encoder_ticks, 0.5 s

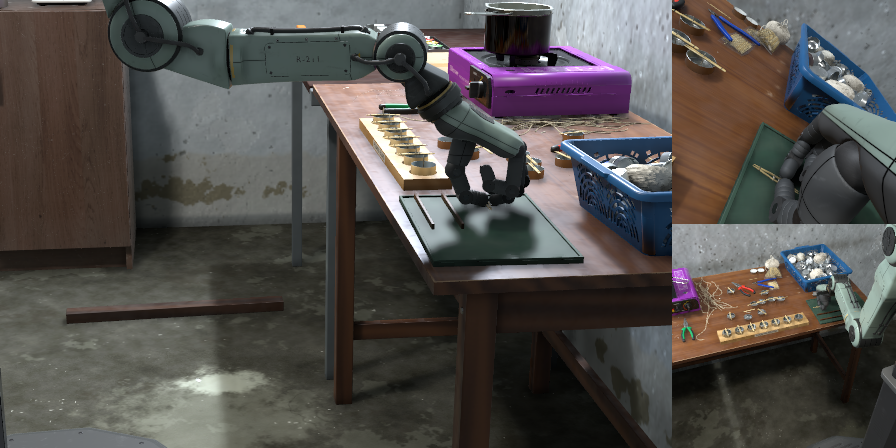R joints 16 11 82 3 -54 -4, 653 -139 4, 4 -1 -100, 97 -22 4, 0, tips 22 46 129, 25 66 130, 8 52 87, -13 49 77. Torso joints 675. Camera 128 -1586 480, 19 93 -31, 98 -20 1
2233,2173,2981,2077,1439,2001,0,22,46,129,25,66,130,8,52,87,-13,49,77,675

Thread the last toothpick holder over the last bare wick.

2232,2171,2997,2076,1425,2002,1,22,48,128,25,64,130,8,52,86,-13,49,76,675
